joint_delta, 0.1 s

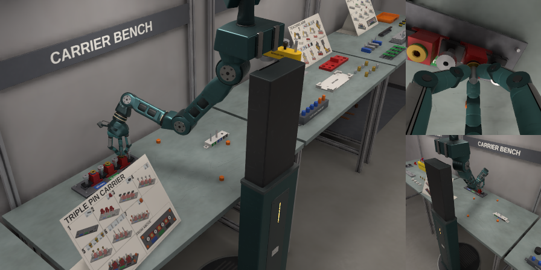R joints -20 31 77 35 -88 123, 529 228 90, 0 0 -100, -14 -99 0, 10, tips 0 -13 153, 12 7 154, -12 7 153. Torso joints 791. Base. Camera -882 1165 1174, 59 -62 -52, -73 -69 -1

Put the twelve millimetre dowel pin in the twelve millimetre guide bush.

R500500500500500500503t500499499i502501499m498501499 B500500500
